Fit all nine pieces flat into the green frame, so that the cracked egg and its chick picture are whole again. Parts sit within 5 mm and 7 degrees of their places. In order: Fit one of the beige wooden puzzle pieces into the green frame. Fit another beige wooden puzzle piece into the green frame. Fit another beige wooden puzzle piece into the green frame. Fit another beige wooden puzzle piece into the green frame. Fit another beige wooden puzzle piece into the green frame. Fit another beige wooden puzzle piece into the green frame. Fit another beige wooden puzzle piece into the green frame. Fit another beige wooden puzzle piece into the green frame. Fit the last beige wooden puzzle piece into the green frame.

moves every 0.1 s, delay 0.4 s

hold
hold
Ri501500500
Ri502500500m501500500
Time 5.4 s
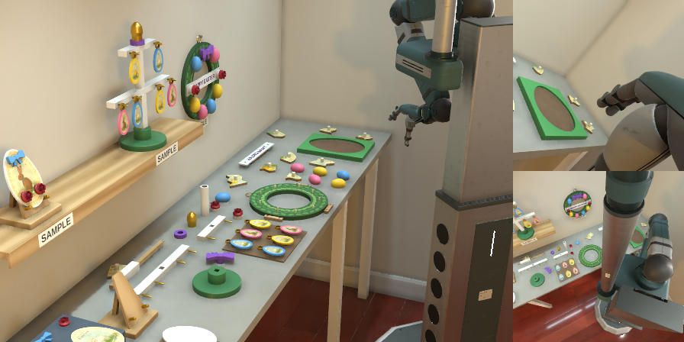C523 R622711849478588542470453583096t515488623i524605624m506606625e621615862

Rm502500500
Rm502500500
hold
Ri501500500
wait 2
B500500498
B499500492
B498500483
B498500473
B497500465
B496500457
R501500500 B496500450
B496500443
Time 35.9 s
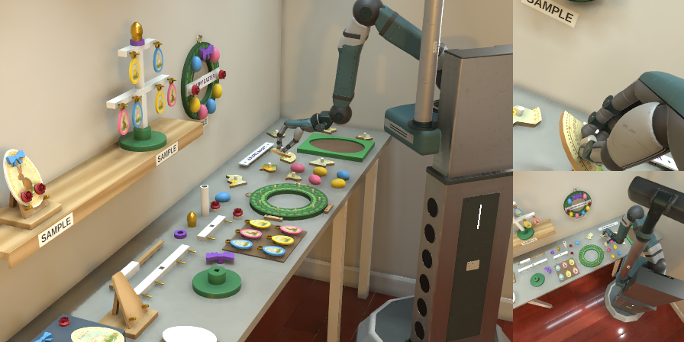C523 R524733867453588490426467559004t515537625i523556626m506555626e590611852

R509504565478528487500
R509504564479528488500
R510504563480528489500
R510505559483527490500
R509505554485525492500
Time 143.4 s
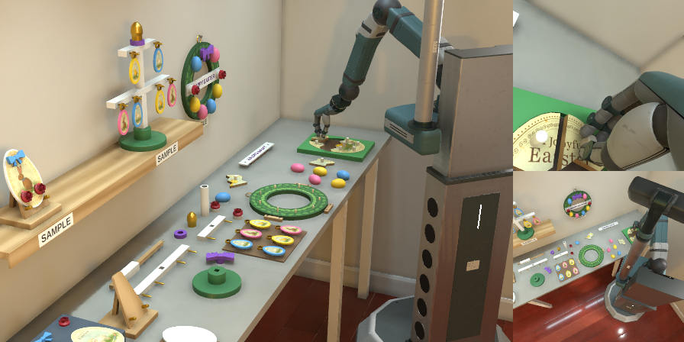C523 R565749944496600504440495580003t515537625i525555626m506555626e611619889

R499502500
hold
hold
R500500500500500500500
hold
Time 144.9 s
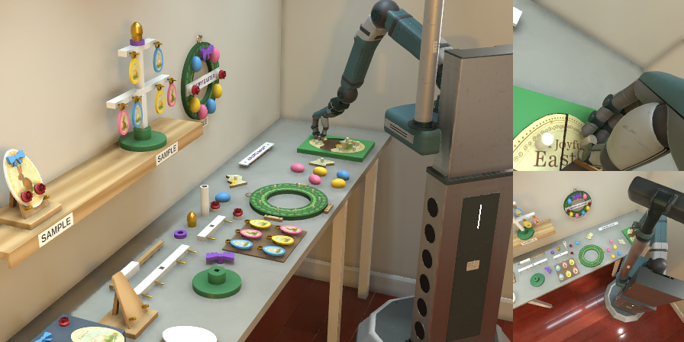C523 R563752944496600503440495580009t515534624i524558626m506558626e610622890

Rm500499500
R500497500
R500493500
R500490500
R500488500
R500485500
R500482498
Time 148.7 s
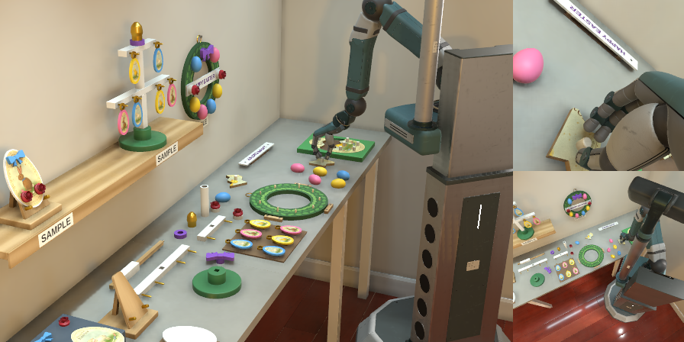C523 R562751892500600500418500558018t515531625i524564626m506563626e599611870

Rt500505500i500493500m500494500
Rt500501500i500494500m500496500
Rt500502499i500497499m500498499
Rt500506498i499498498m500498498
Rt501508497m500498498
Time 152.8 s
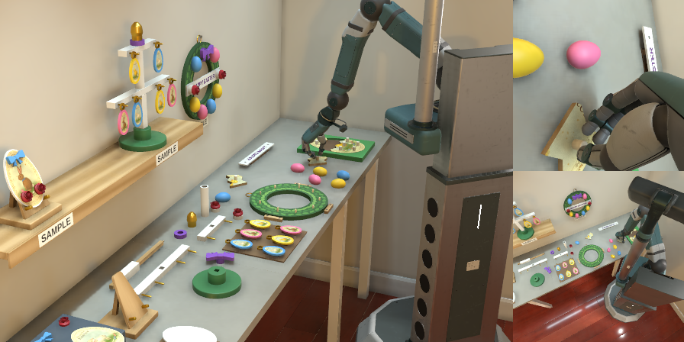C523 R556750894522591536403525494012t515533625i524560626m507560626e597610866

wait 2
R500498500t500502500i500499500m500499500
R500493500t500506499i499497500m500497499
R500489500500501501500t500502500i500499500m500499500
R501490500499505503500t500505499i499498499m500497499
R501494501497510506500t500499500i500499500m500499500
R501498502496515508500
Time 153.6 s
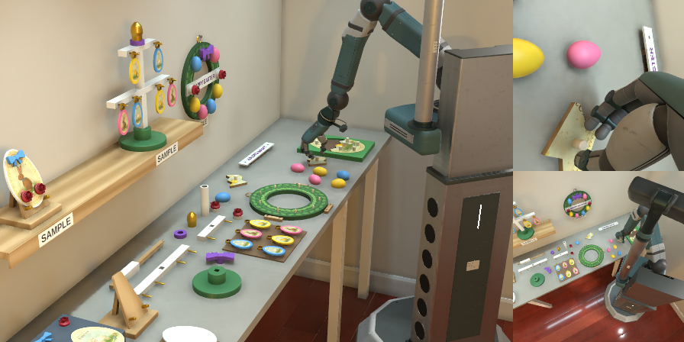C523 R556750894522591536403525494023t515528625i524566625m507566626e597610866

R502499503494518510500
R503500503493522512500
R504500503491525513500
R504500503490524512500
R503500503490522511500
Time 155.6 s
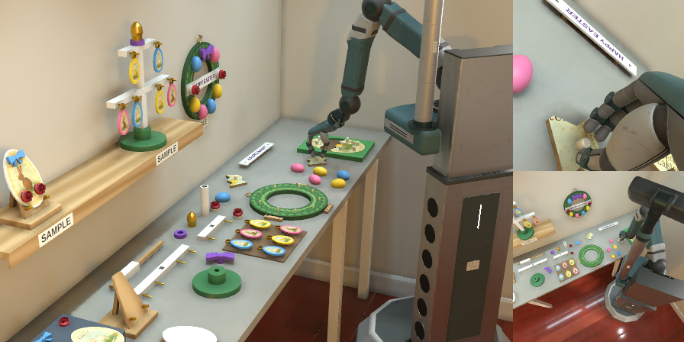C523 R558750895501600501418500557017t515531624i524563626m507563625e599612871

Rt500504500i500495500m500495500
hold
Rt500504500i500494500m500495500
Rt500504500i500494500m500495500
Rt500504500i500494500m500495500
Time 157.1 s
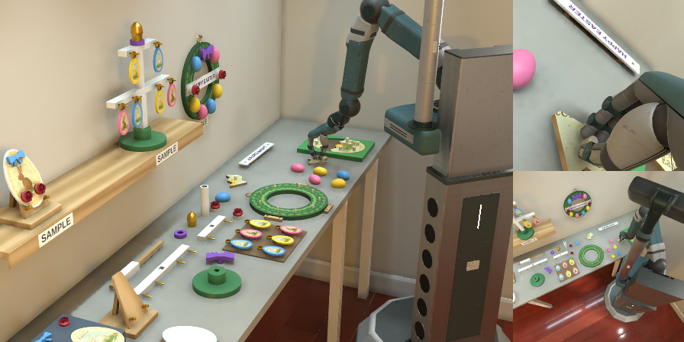C523 R558752896501600501417500556004t515536624i524555626m506556626e598614871

R519494547499513501500
R522498552499514501500
R522500551499514501500m499498499
R521500548499513501500t500504499
R519500543499511501500
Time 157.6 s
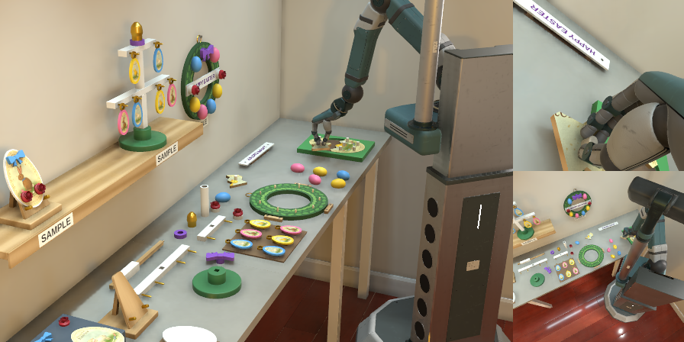C523 R562742906500600500424500565005t515536624i524555625m507556625e606605872

R518500539499510501500
R516500534500508501500
R514501530500507501500
R511506523500505500500
R508509516500503500500
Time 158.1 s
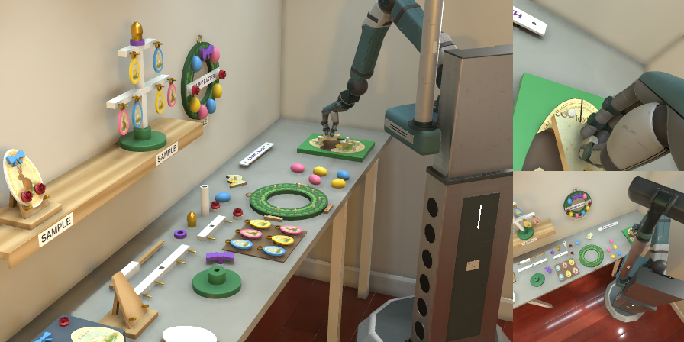C523 R572742930498600498441500581004t515536624i524555625m506556625e614608882

R505510509500502500500
R502510503
hold
R500502500
hold
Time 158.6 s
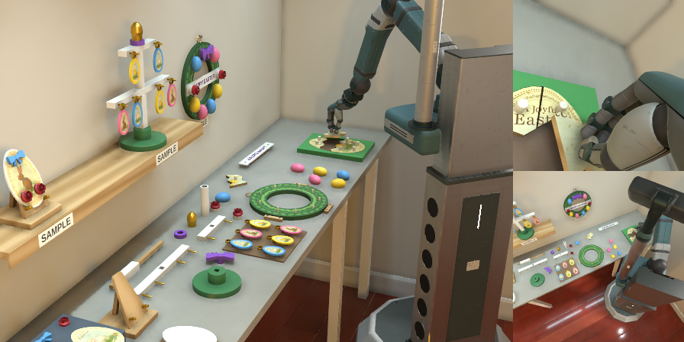C523 R578744942497600498450501586004t515536624i524555625m506556625e618612888

hold
R499503500502498500500
R498506501503497500500
R498508501503498500500
R499507501
R500506500
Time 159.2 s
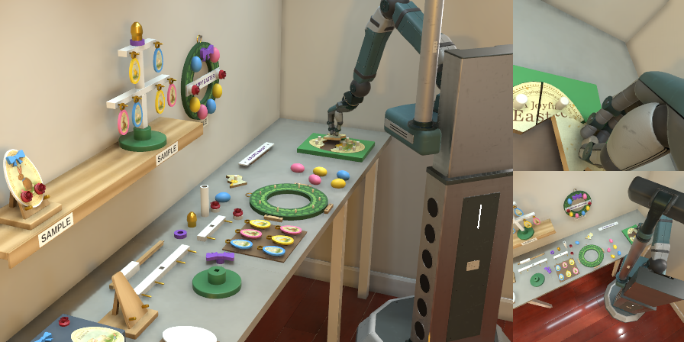C523 R578747943497600498450500586004t515536624i524555625m506556625e617614890

R500505500500500500500
R500504500
hold
R501502500
R501502500
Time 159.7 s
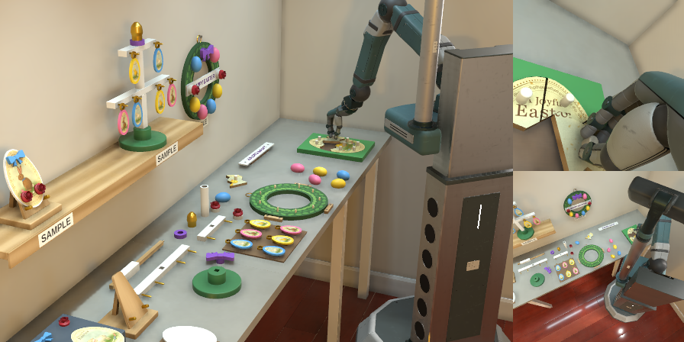C523 R577750943497600501447497585004t515536624i524555625m506556625e616617891

hold
Rt500503499
hold
hold
Rt500502500i500499500m500499500
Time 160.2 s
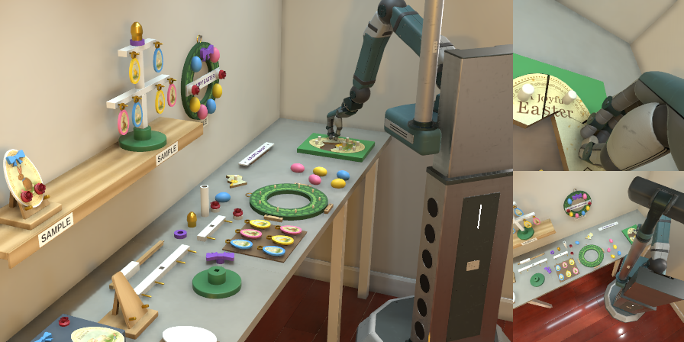C523 R577752943497600501447497585004t515536624i524555625m506556625e616618892

Rt500501500i500501500m500501500
Rt500498500i500502500m500502500
Rt500496500i500504500m500504500
Rt500494500i500508500m500506500
Rt500496500
Rt500498500
Ri500501500
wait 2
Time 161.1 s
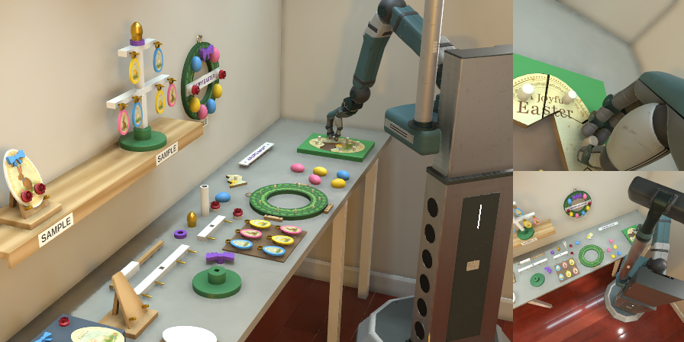C523 R577752943497600501447497585012t515532624i524559626m506560625e616618892

R500499500
R500495500
R500491500
R500488500
R500485500
R500483500
R496480496500499500500
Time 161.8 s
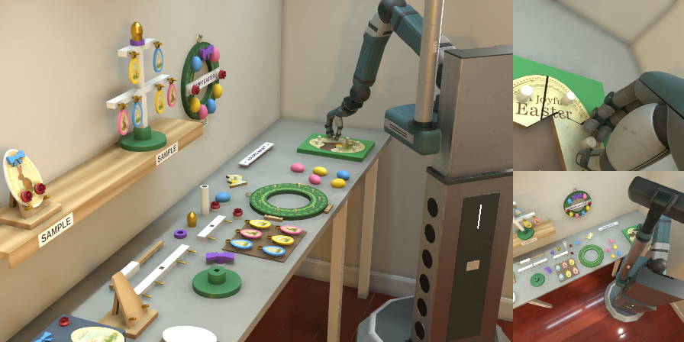C523 R577750943497600501447498585018t515530624i524563626m506563625e616618892

R489479488501496500500
R479483478504494503500m501500500
R471492469508492506500
R467499463512490510500
R466501461516489513500
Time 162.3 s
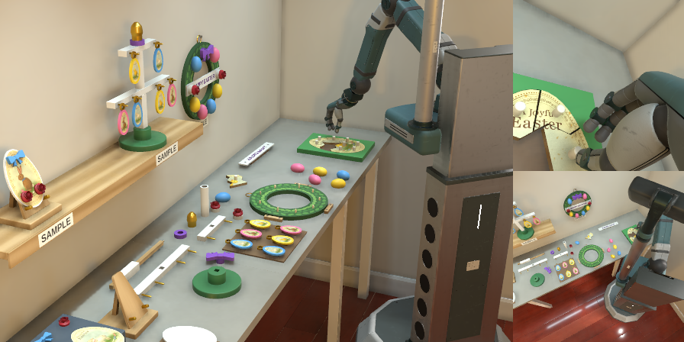C523 R576742942497600501446497584018t515530624i524563626m506563625e618611888

R466502460517489516500
R466503460517489518500
R465504459516489518500
R462504456515488518500
R458503454512487516500
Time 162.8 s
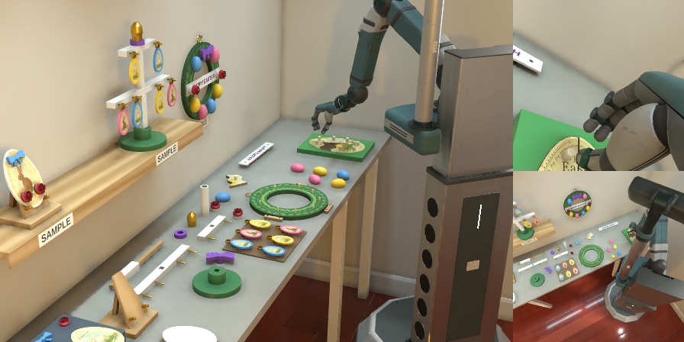C523 R560738926480596520435472571018t515530624i524563626m507563625e610610881

R454502451508486511500
R452501451503486505500
R451500450500486499500
R450499451497487493500
R451498454494488486500
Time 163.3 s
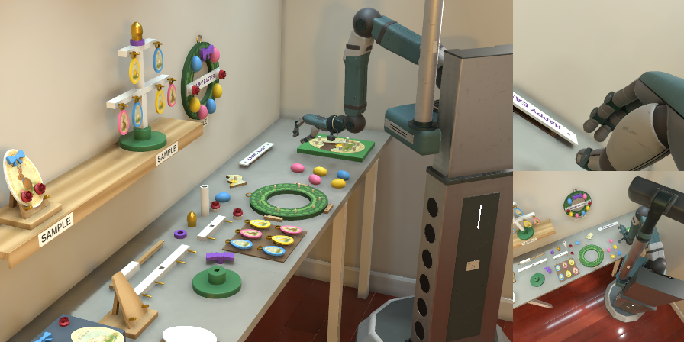C523 R542739907450579535436439548018t515530624i524563626m507563625e593626875

R454497457492489480500
R458496461492490477500
R460496463492491475500
R460497463493492475500
R461497463494492478500
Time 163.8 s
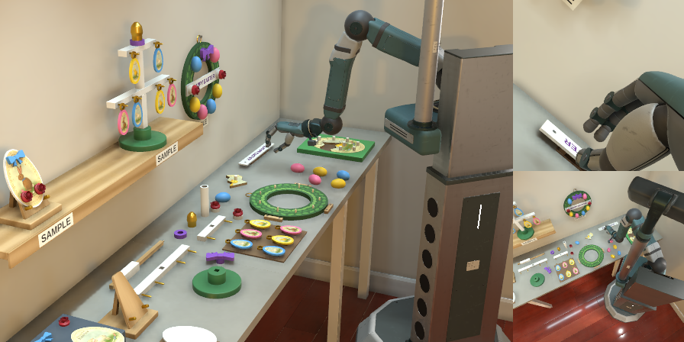C523 R514739880451585518421448531018t515530624i524563626m507563625e584625859

R464498465496493481500
R468502468497494486500
R474507473498495492500
R482513480499496496500
R490518489
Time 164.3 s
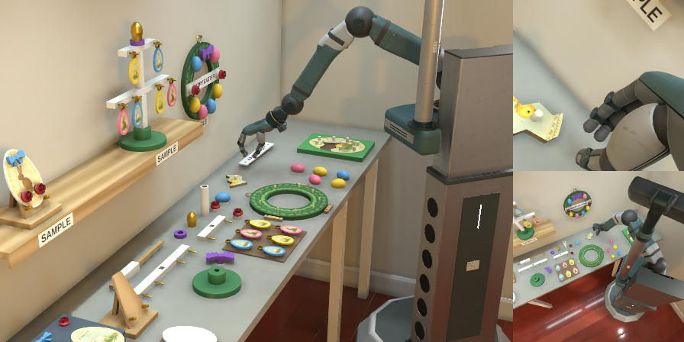C523 R494738861488599502403488521018t515530624i524563626m507563625e583620846

R497520496500499500500
R499516499
R500510499
hold
hold
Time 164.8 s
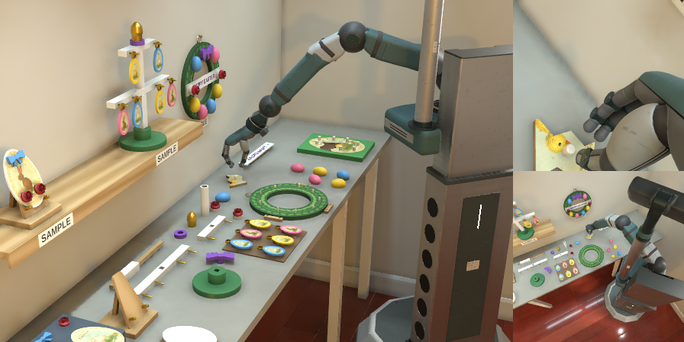C523 R484744851500600500401500515018t515530624i524563626m507563625e577631841

hold
hold
R501505500
R501509500
R501511500
R501511500
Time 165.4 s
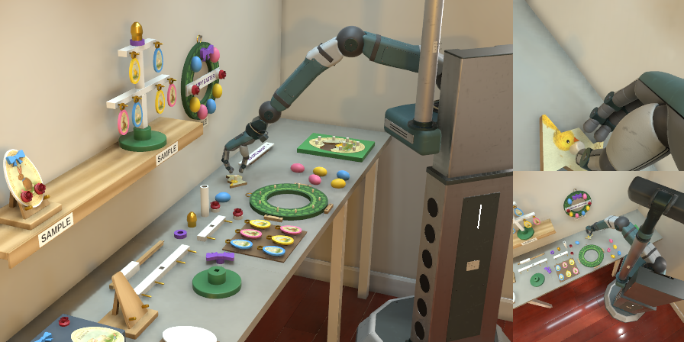C523 R484748850500600500401500514018t515530624i524563626m507563625e576634841

R501509500
R500507500t500505500i500494500m500495500
hold
Rt500505500i500494500m500495500
Rt500505500i500494500m500495500
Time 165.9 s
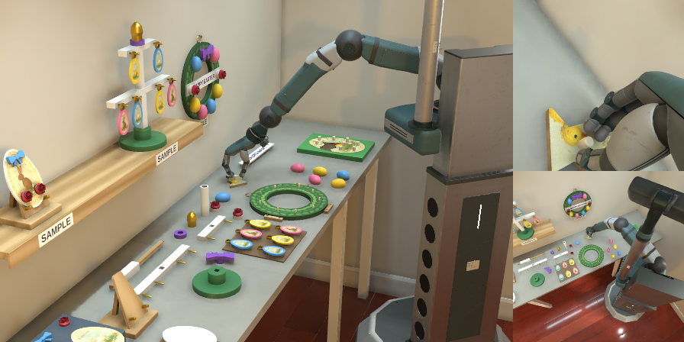C523 R484753850500600500401500514018t515530624i524563626m507563625e575637841

Rt500504500i500494500m500495500
Rt500501500m500499500
Rt501504498i499498498m499499498
Rt501506497m499498498
R501499500t501507498i499498499m499496499
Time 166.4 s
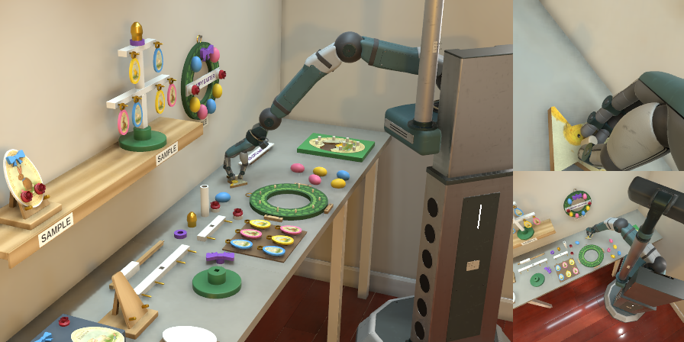C523 R484754850500600500401500514006t515535625i524556626m507557626e575639841

R501493500t501505499m500497500
R500485500
R501476501501499500500t500505499
R503471501502497499500
R508476503506493498500
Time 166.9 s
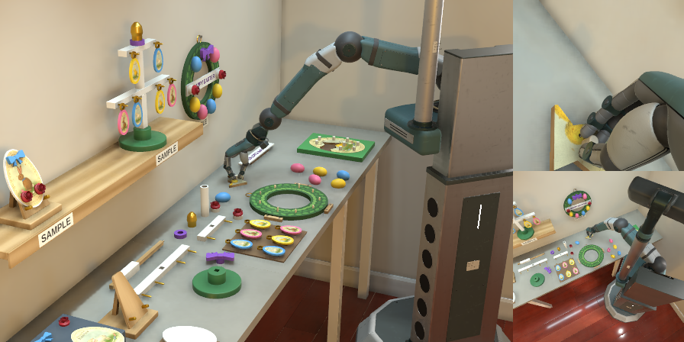C523 R484754850500600500401500514004t515537624i524555626m506556625e575639841

R513484506509488498500
R518490508512483496500
R522492510515479494500
R526493512517475491500
R528493514518472488500
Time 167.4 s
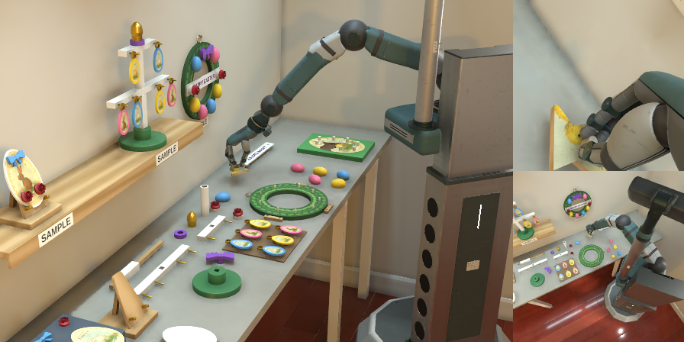C523 R486743851501600504400500509004t515536624i524554626m506556626e578629841

R529495515517470485500i499497499m500496498
R530498516515469482500t500506498i499496499
R529500517512468479500
R528503517509468477500
R527503517505469476500i499497499
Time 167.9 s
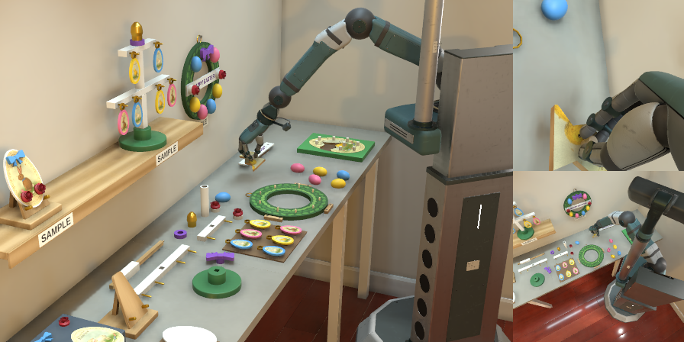C523 R498738858506594533405516471004t515536624i524554626m506556626e582620842

R527501517502470476500
R526496518499470475500
R526494519495470475500
R527495520492470475500
R528497521488470477500
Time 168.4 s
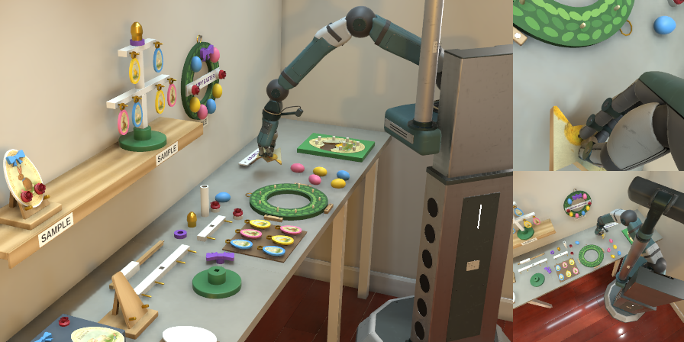C523 R513738867512582556447553434003t515536624i524554626m507556626e583619845

R529499522485470479500
R530502522482471482500
R532505524479472485500
R533507524477473490500
R532508523477475495500
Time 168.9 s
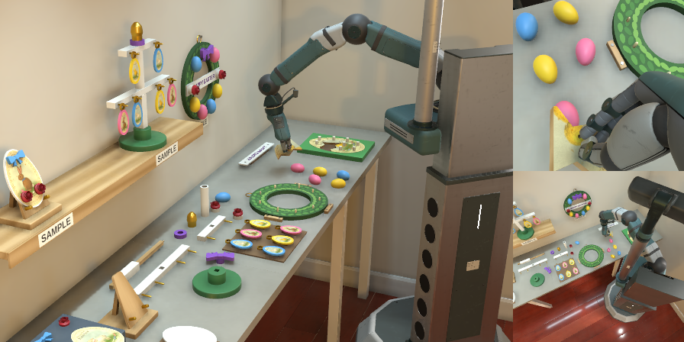C523 R529736878515583554522550416003t515536624i524554626m507556626e581627851

R530508521479479498500
R524507517483484501500
R519508513487488502500
R512512508492492502500
R506517504496496501500
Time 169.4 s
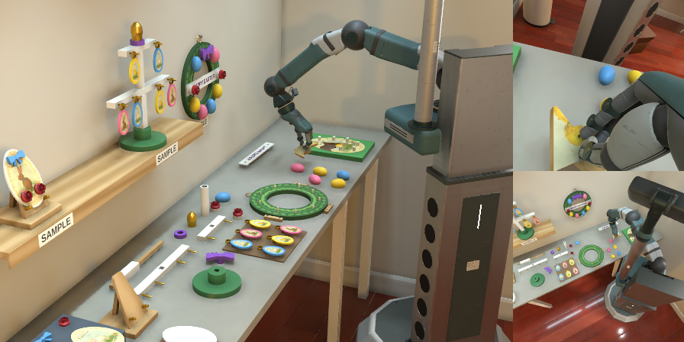C523 R546739890511596525568511428003t515536624i524554626m507556626e583634863

R502517501
R500513500500499500500
R500507499t499506499
hold
hold
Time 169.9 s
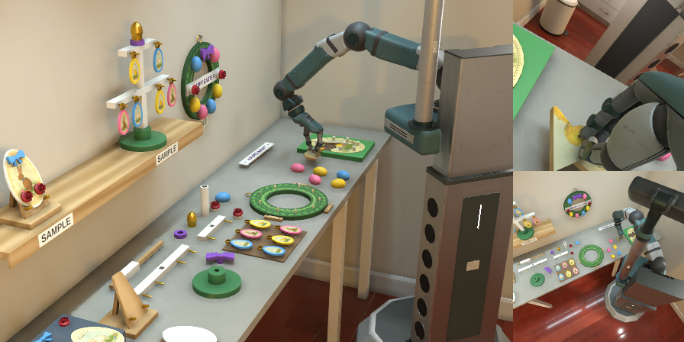C523 R553746895506599509579501439003t515536624i524554626m507556626e585637870

hold
R500503500
R500507500
R500508500500500500500
R501508500
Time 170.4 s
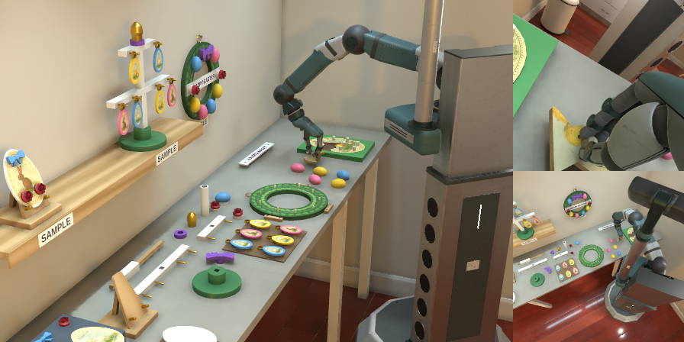C523 R553749894505599509579501439004t514536625i524553626m507556626e585639870

R501506500
R501504500t500505499i500498499m500497499
R500502500t500502500i500499500m500499500
Rt500499500i500501500m500501500
Rt500497500i500503500m500503500
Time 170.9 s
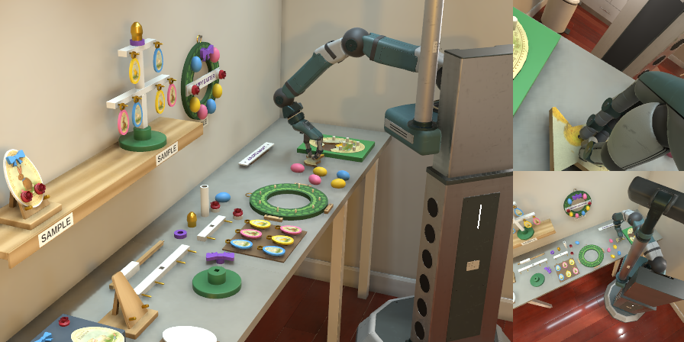C523 R553752894505599509579501439004t514536625i524553626m507556626e584642871

Rt500495499i500506500m500505499
Rt501490499i501515500m500511499
Rt501494500i500510500m500507500
Rt501497500
hold
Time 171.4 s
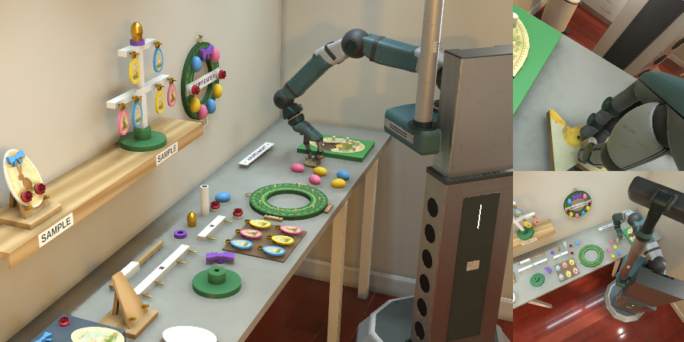C523 R553753894505599509579501439008t514534625i524555626m507558626e584643871

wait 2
Ri500499500
R500499500t500502500i500498500m500499500
R500493500t500506499i499496499m500497499
R500486500t500501500i500498500m500499500
R500483500502503500500t500504499i500497499m500497499
R500486500505506499500t500499500i501500500m500499500
R500492499508511497500i500500499
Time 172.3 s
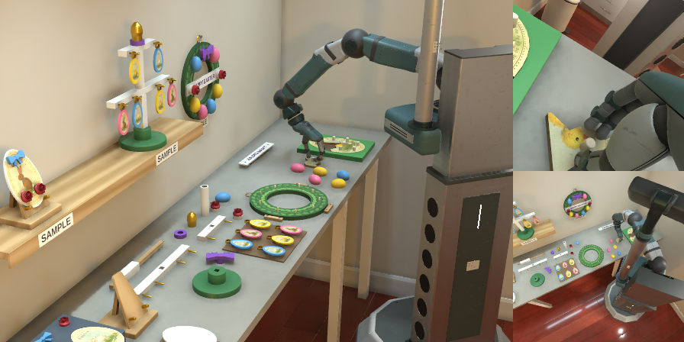C523 R553753894505599509579501439023t515528625i524565626m507566626e584643871

R500497498512515497500i500501500
R499500498516520498500
R499500499519525499500
R500501499521529501500
R500501499523533505500
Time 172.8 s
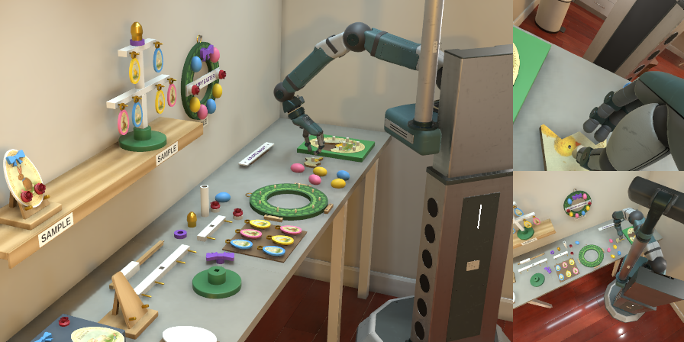C523 R553746894508599515574504432017t515531624i524563625m507563625e585637870

R501500499523535509500
R501499499521535513500
R501500500519535516500
R502500500517535518500
R502499500515536520500
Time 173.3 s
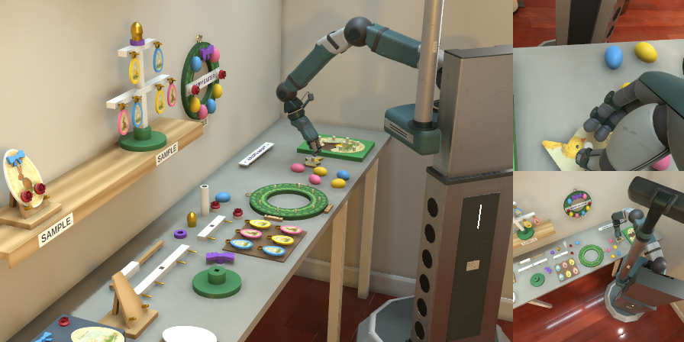C523 R553746894521589541535532412018t515530624i524563625m507563625e586631867

R502499500512535522500
R501499501509535523500
R501499501507536524500
R501499500503536525500
R501499500500536524500
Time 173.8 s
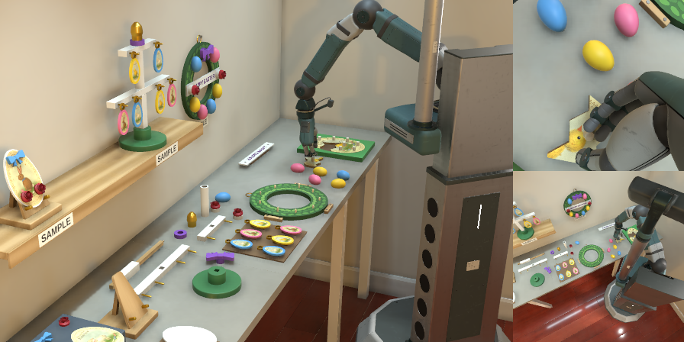C523 R554746894529580553465560428018t515530624i524563625m507563625e592616864

R501500501497536523500
R501500502494536523500
R501499502491535521500
R501499502489534519500
R501500503488530516500
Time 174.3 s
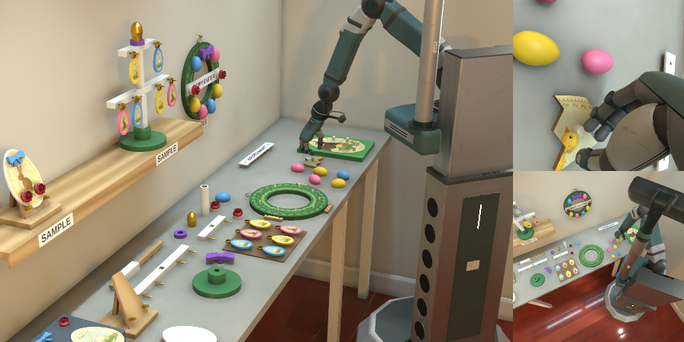C523 R555746894526587542410538477018t515530624i524563625m507563625e598608864

R502500503488526513500
R502500502490521510500
R502501501492516507500
R501504501495510504500
R500506501497505502500
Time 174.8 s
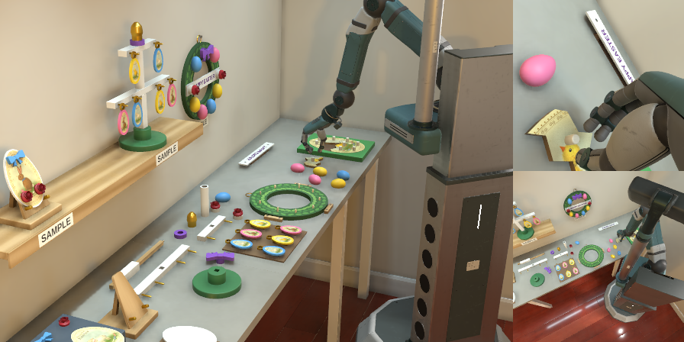C523 R555746894512598517404506529018t515530624i524563625m507563625e600608866

hold
hold
R501500500500500500500
hold
R500501500
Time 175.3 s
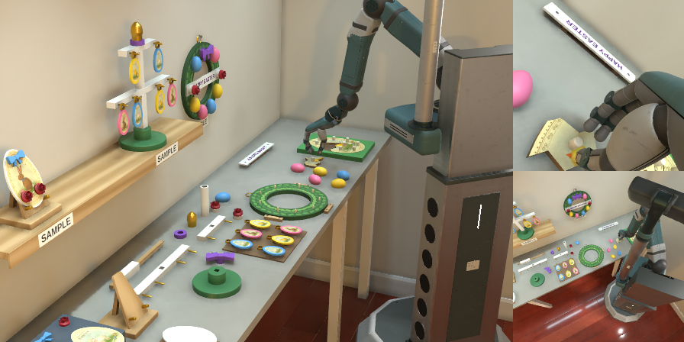C523 R555747894500600500417500556018t515530624i524563625m507563625e599610868

R498504500498503501500
R497507500497505502500
R498510500497504502500
R499512500498503501500
R499510500
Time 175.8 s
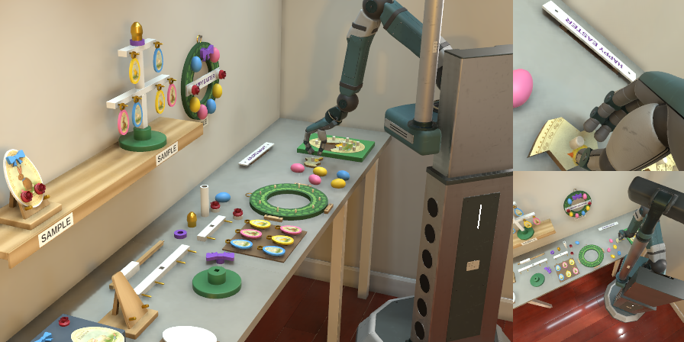C523 R555748894500600500417500556018t515530624i524563625m507563625e599610869

R500508500
hold
R500501500
R500500500
Rt500504500i500496500m500495500
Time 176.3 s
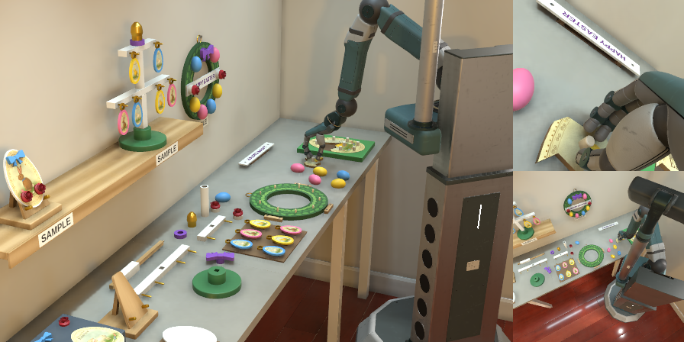C523 R554753894498600496421501561018t515530624i524563625m507563625e597614870

hold
Rt500504500i500496500m500495500
Rt500504500i500495500m500495500
Rt500504500m500495500
Rt500504500i500495500m500495500
Rt499500500i500498500m500499500
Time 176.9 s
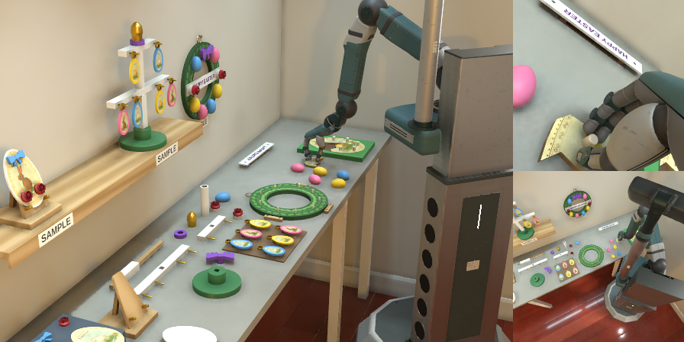C523 R554754894497600496421500561013t515533624i524561625m507560625e596615870

Rt500504499i499498499m500499499
Rt500506498m499498498
Rt501507498i499497499m499497499
R500496500
R500488500i499496499m500497499
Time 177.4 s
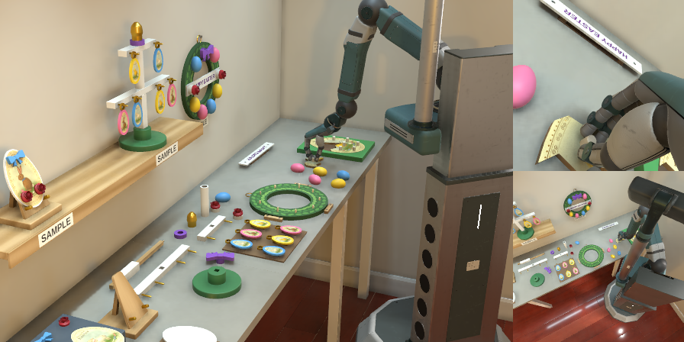C523 R554754894497600496421500561005t515535625i525556626m507555626e596615870

R502478503t500505499
R505470508501502500500t500504499i499497499m500498499
R511473521501504500500
R519484536502507499500
R523494545502508498500
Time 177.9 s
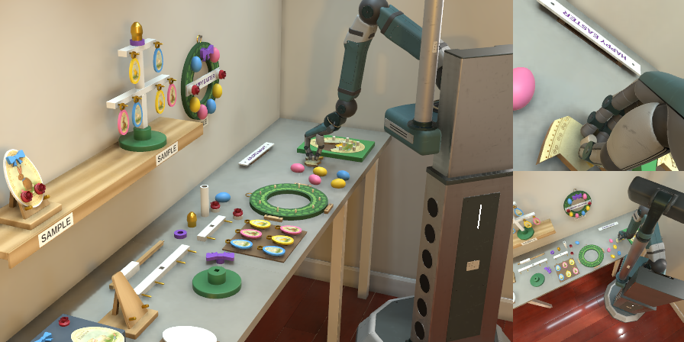C523 R554752894497600496421500561004t515537624i524556626m506554625e597614870

R523498546502508498500
R522500542502507498500t500505499
R520500537501506498500i499496499
R517503531501505498500t500506498
R513506524501504499500
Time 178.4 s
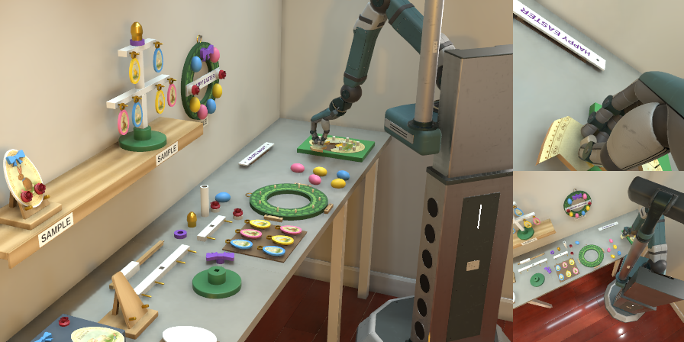C523 R561742907498600498427500568004t515536624i524556626m506554625e607606873

R509510516
R505511508501501500500
R503510502
hold
hold
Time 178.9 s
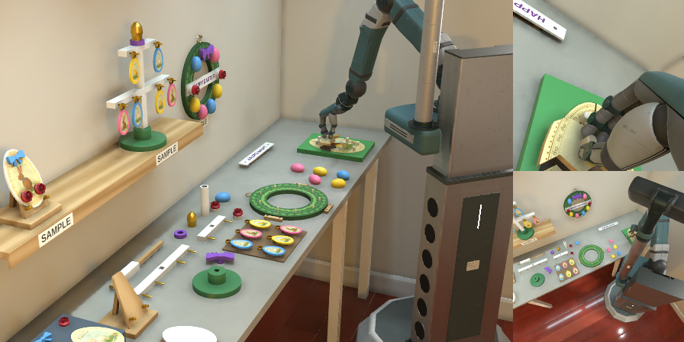C523 R570743925501600500434501575004t515536624i524556626m506554625e612608881

hold
R500502502500503502500
R500504503500505504500
R501506502500504503500
R501506501
